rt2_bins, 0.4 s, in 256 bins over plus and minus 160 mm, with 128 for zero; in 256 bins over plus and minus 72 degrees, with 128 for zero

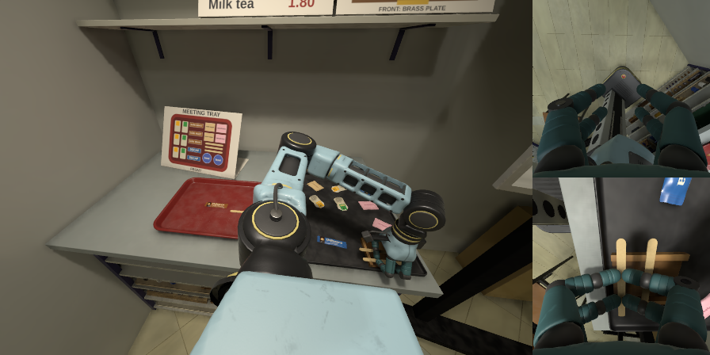R -239 -387 812, 0 0 -100, 0 -100 0, 0, tips 19 -8 109, 19 9 109, -19 9 109, -19 -8 109. L 264 288 1070, 0 1 -100, 71 -70 0, 40, tips 19 28 131, 19 -28 131, -19 -28 131, -19 28 131. Base. Head -83 37. Camera 60 -87 1316, 10 -79 -60, -99 -12 0

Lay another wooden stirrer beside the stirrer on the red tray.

0 128 128 153 128 128 128 255 128 128 128 128 128 128 128 128 128 128 128 128 128 128 128 128 128 128 164 128 128 128 128 128 128 128 128 128 128 128 128 128 128 128 128 128
